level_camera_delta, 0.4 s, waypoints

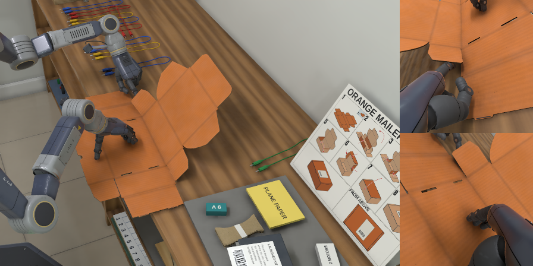R -221 1108 1204, 0 100 -1, 67 1 74, 96, tips 15 -12 123, 21 106 124, 4 106 125, -13 107 122, -28 104 102. L -210 1126 1509, 0 100 1, -65 -1 76, 0, tips 37 -81 84, 26 -143 97, 5 -40 64, -10 -38 59, -22 -37 55. Base. Camera 1925, 3 65 76, 100 -4 0

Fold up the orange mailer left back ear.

R499510499497500503500t500500500i500500500m500505501r500500500l500500500 L473461462508489509501t500500500i503499498m500500500r500500500l500500500 B500500500
